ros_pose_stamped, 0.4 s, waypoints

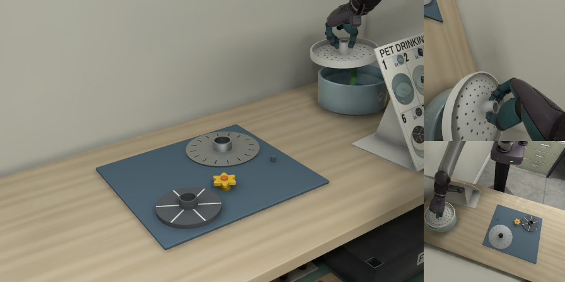R 726 -318 197, 13 -46 -88, 96 29 -1, 21, tips 15 27 124, 23 63 126, 6 63 125, -10 42 56, -22 41 51. Base. Camera -167 859 636, 71 -54 -45, -63 -78 -5
pose: {position: {x: 0.7261, y: -0.3177, z: 0.1972}, orientation: {x: 0.579, y: 0.777, z: -0.150, w: 0.196}}
gripper: {position: 0.0214}
thumb: {thumb_x: 0.0154, thumb_y: 0.0268, thumb_z: 0.1242}
index: {index_x: 0.0232, index_y: 0.0633, index_z: 0.1257}
middle: {middle_x: 0.0061, middle_y: 0.0631, middle_z: 0.1252}
ring: {ring_x: -0.0100, ring_y: 0.0422, ring_z: 0.0559}
little: {little_x: -0.0217, little_y: 0.0413, little_z: 0.0508}
base: {forward: 0.0000, left: 0.0000, turn_left: 0.000}

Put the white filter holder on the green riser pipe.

pose: {position: {x: 0.7210, y: -0.3680, z: 0.1814}, orientation: {x: 0.584, y: 0.773, z: -0.150, w: 0.198}}
gripper: {position: 0.0069}
thumb: {thumb_x: 0.0182, thumb_y: 0.0545, thumb_z: 0.1142}
index: {index_x: 0.0215, index_y: 0.0488, index_z: 0.1206}
middle: {middle_x: 0.0054, middle_y: 0.0496, middle_z: 0.1192}
ring: {ring_x: -0.0101, ring_y: 0.0425, ring_z: 0.0557}
little: {little_x: -0.0212, little_y: 0.0411, little_z: 0.0509}
base: {forward: 0.0000, left: -0.0002, turn_left: 0.000}
